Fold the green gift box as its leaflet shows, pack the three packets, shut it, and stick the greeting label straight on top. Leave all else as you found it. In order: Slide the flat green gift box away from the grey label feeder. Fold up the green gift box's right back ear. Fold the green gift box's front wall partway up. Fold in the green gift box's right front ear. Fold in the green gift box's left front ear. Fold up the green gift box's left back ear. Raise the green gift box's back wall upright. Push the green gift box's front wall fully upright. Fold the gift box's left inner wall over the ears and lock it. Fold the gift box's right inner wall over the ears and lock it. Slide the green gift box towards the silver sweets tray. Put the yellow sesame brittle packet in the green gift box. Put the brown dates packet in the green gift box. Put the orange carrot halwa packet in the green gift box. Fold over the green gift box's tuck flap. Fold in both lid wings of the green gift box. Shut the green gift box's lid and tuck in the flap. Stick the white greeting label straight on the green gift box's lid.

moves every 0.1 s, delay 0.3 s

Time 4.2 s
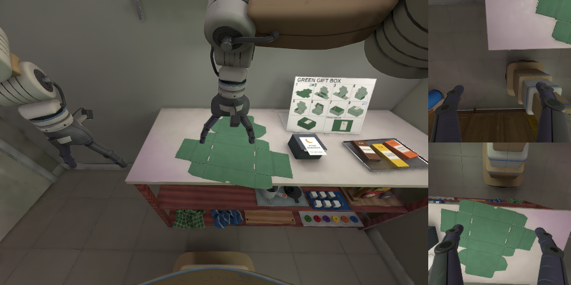C545 R508577327500600500400500500126t500426646i500574647e548503290 L412589313500600500600500500126t500575646i500426647e378511273 E500545

R501513498e496519498 L501512499e501518501
Re496511498 L501505499e502510500
Le502503501
hold
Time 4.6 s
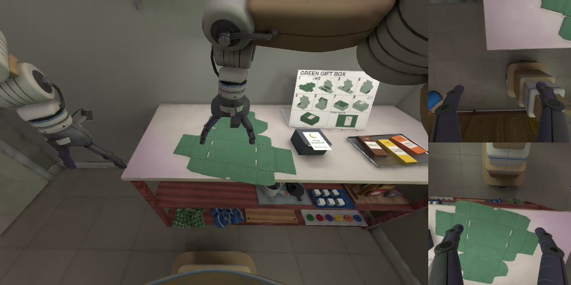C545 R508576326500600500400500499126t500426646i500574647e548504290 L412588312500600500600500500126t500575646i500426647e378510272 E500545

hold
hold
R511506504501501500500t500512500i500488500e508500503 L501499499500489500500t500488500i500512500e503496500
R522511510502502500500e518498505 L501499498500477500500e505490498
R531516516503503500500t500511500i500489500e524497505 L502498499500463500500t500489500i500511500e507485496
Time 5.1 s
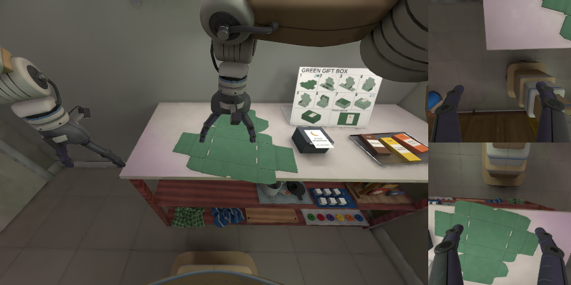C545 R508574326500600500400500499126t500426646i500574647e548503290 L412586312500600500600500500126t500575646i500426647e378509272 E500545

R536518519504503500500t500507499i500490499e525500506 L502498499500452500500t500493499i500510499
R537520520504503499500t500506500i500489500e525506508 L501498499500446500500t500494500i500511500e502497500
R536519520504503499500t500506500i500489500e523510509 L500499499500446500500t500494500i500511500e503496500
R537519521504503499500t500506500i500488500 L500499499500445501500t500494500i500512500
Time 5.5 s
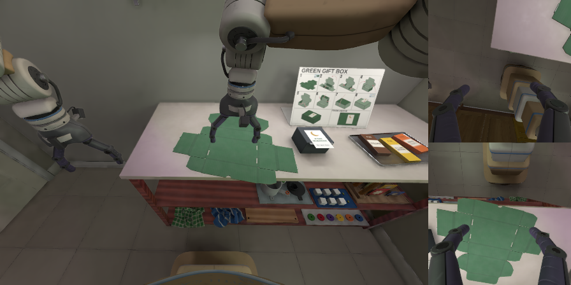C545 R517580332501600503400501503107t500438646i500561647e558502292 L412587312500600500592500538107t500562646i500438647e380505271 E500545

R538520521504503500500t500507500i500489500 L501499498500445501500t500493500i500512500e502500502
R537520522504503500500t500507500i500489500 L501498498500445500500t500493500i500512500
R537520522504503499500t500508500i500488500 L501498498500445500500t500492500i500512500
R536519522505504499500t500508500i500488500 L501499499500446500500t500492500i500512500e502499502
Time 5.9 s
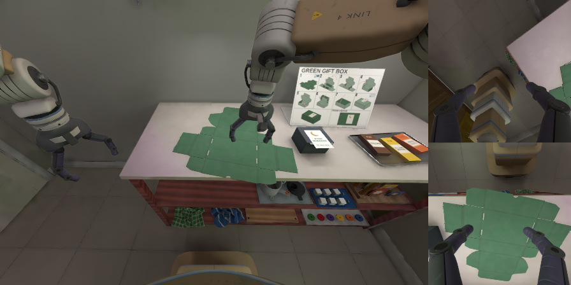C545 R531588341502600508400502507086t500446646i500548647e568506295 L412587312500600500539500592086t500555646i500452647e380504270 E500545

R537519522505504499500t500508500i500488500 L501499499500445500500t500492500i500512500e505495501
R537519522504503499500t500508500i500490500e515523508 L501498499500445500500t500492500i500510500
R536519522504503499500t500509500i500495500 L501498498500446500500t500491500i500505500
R538520522504503499500t500512500i500496500 L501499499499445500500t500488500i500504500
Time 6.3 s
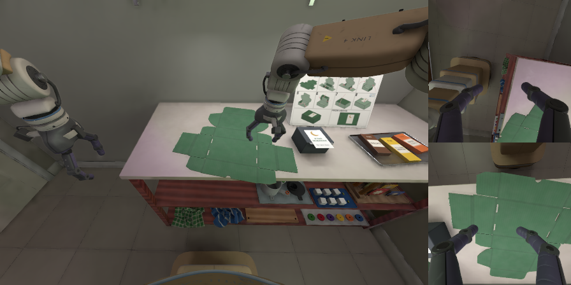C545 R546597351503599513401502512063t500455646i500535647e575512298 L412587312501600500462500593063t500545646i500465647e380504270 E500545

R539520522505503500500t500512500e512524506 L501499499499447500500t500488500
R541519522505503500500t500503499i500493498e511528506 L501499499500457500500t500498500i500506499
R542520521504503499500t500508497i500483495e507531506 L502499500501469500500t500492498i500516496
R536522519504503499500t500503500i500500499e499530505 L509502510503483500500t500496499i500505499
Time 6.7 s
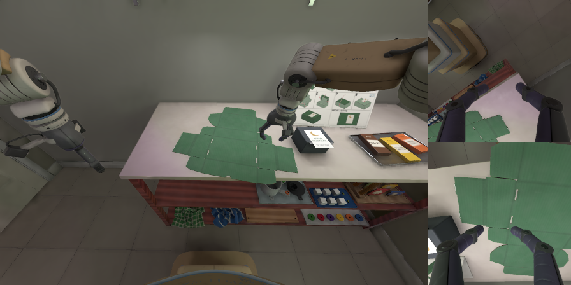C545 R562606361505598518401502516044t500467646i500528647e581522301 L412587312501600499408501539044t500533646i500473647e379506271 E500545

R526525517503502499500i500504501e489533506 L517507521506495500500t500490498i500509497
R515527514e480535507 L524511531509501499500t500500501i500491502
R507526510 L528512537511503499500
R501514505 L529513539512503499500
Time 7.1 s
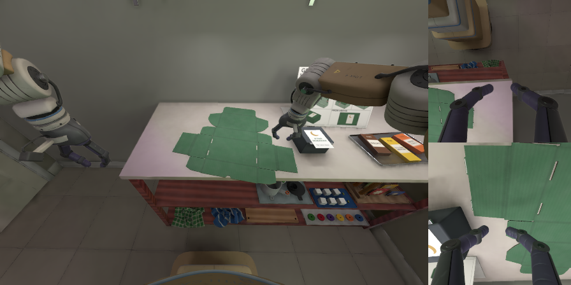C545 R577615370506597522402502520028t500474645i500519644e582534303 L414587315501600502400501502026t500526645i500483645e381506274 E500545

R499503500 L530513540512503499500
L531513540512503498500
L531513541512504498500
L530513540513504499500
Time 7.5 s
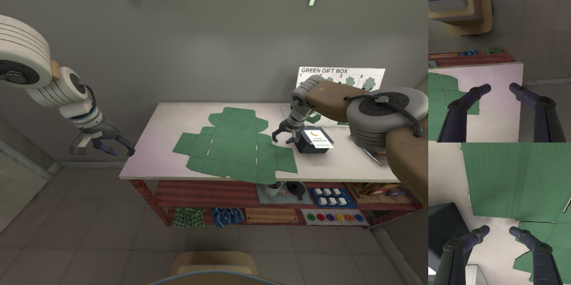C546 R580624375507597523402502521035t500474646i500525646e576542304 L424593329502599515400501504034t500526646i500476646e387508280 E500545

L530513540513503499500
L530513541513503499500
L530513541513503499500e529517518
L530514540513503499500e530517516
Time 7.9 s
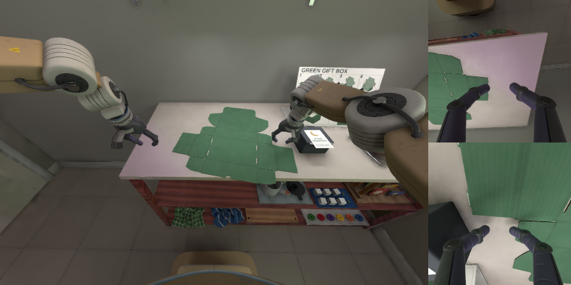C546 R580624375507597523402502521035t500474646i500525646e575542304 L438599349504595532400501510035t500526646i500474647e399515292 E500545

L530514541513503499500
L530513541513504499500
L530514541513504499500
L529513541513503499500
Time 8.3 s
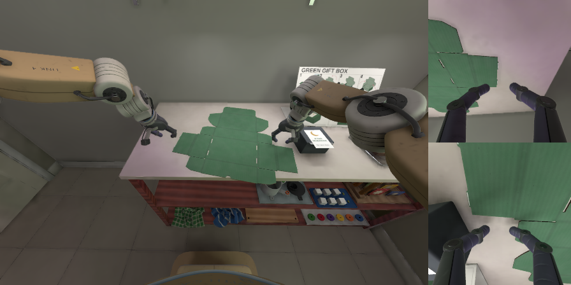C546 R580624375507597523402502521035t500474646i500525646e575542304 L449605364507589545401501513035t500526646i500474647e408520297 E500545

L528513540512503499500
L523518534510503499500
L518522528508502499500
L510524520505501500500
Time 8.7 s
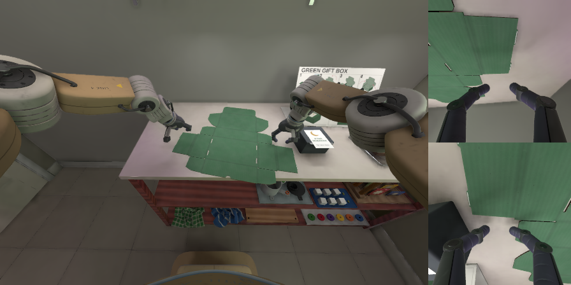C546 R580624375507597523402502521035t500474646i500525646e575542304 L461611382510580559401500517035t500526646i500474647e421531302 E500545

L505523512
L500513504
L499504499
L498499498
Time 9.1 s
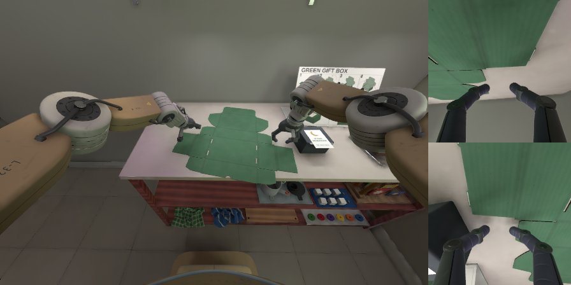C546 R580624375507597523402502521035t500474646i500525646e575542304 L469621396513574566402499520035t500526646i500474647e438549302 E500545

hold
hold
hold
hold
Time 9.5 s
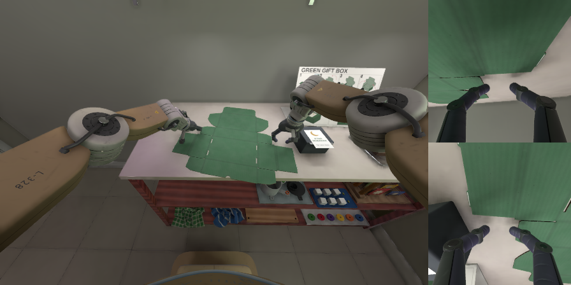C546 R580624375507597523402502521035t500474646i500525646e575542304 L470624397513574566402499520035t500526646i500474647e440552302 E500545

R499502495 L498502496501500500500
R499509495 L497509495
R496512491 L495511489500499500500
R490507486 L493507481498498500500
R486503481500498500500i500502501 L490503474495497501500
R484502482500497501500i500503502 L486501472492497502500
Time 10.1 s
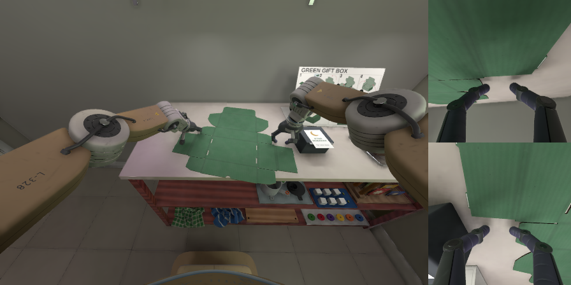C546 R579626375507597523402502521035t500474646i500525646e575543304 L469626397513573567402499520035t500526646i500474647e440553302 E500545

R484501484499497501500i500505502 L483501473491497502500
R483500484499496501500 L481501472490497502500
R482500484499496500500i500506502 L479501470489496502500
R481500483499495500500i500507502 L478501467488496502500
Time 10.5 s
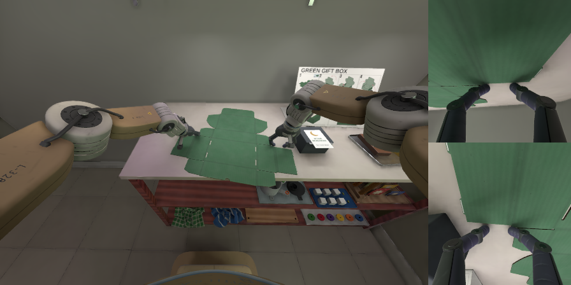C545 R574627370506597525402502518033t500473646i500523646e584540303 L465627388509577563401499516035t500526646i500474646e428546304 E500545

R481500483500495500500i500507502 L478501467488496502500i500500501
R481500483500495500500i500508502 L478501467488496502500
R481500484499496500500i500508502 L478501468489496502500
R481500484499496500500i500508502 L479501469489496502500
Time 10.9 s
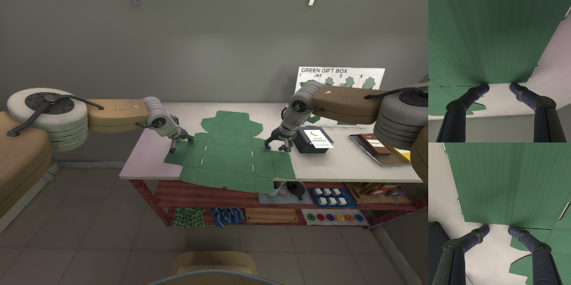C546 R567627364505597524401502512033t500474646i500523646e587538302 L458627377505585552401499510036t500526646i500474646e420541303 E500545

R481500485499496500500 L480501470489496502500
R484500486500496500500i500508502 L482501473490496502500
R486500488500496500500 L484501476491497501500
R488500489499497500500i500508502 L487501480493497501500i500501500
